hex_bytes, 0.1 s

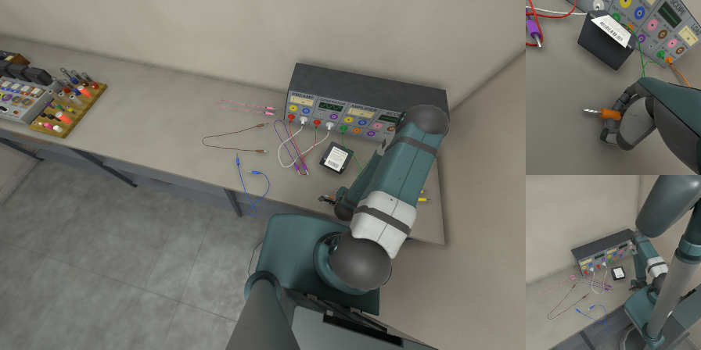R 342 909 287, -8 99 6, 63 0 78, 7, tips 17 32 107, 18 63 108, 7 44 74. Base. Camera 1756, 0 91 41, 100 0 0

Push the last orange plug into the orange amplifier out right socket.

80680180A7DA8918B0FFF80C8417EA80D7C07E880080A7E2800800800
